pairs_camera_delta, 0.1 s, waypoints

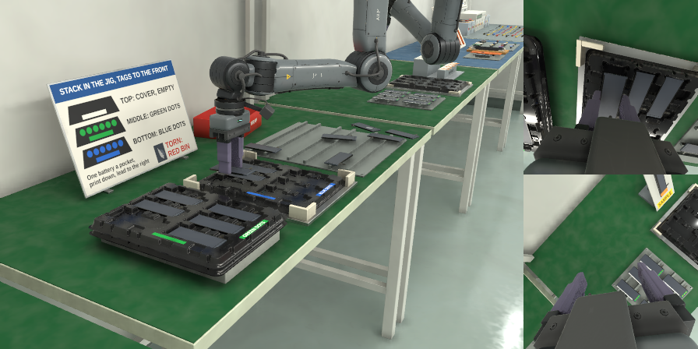R 406 -522 2093, -17 66 73, 93 -14 34, 94. L -71 -21 1254, -1 95 33, 50 -28 82, 37. Base. Camera 481, 1 -93 -36

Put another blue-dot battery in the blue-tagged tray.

R: position x=+1 y=-1 z=+0 rotation rx=+0.0 ry=+0.4 rz=-0.3 | L: position x=-5 y=+2 z=+2 rotation rx=+1.5 ry=+0.5 rz=+0.2 grip=-10 | base forward=+0 left=+0 turn_left=+0.0
